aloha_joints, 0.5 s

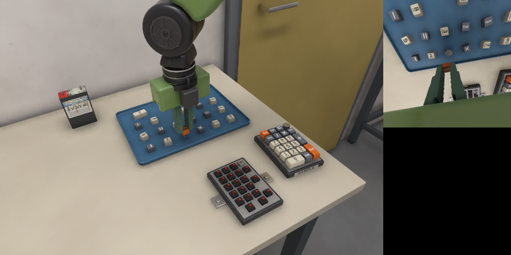R joints 0 35 106 0 39 44, 822 -5 48, 1 0 -100, -70 -72 0, 14. Torso joints 551. Base. Camera 655 434 452, 24 -72 -65, -96 -28 -5
[0.006, 0.613, 1.849, -0.004, 0.674, 0.769, 0.14, 0.551, 0.000, 0.000, 0.000]

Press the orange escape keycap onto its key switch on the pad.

[-0.093, 0.543, 2.022, -0.004, 0.575, 0.900, 0.00, 0.551, 0.000, 0.000, 0.000]
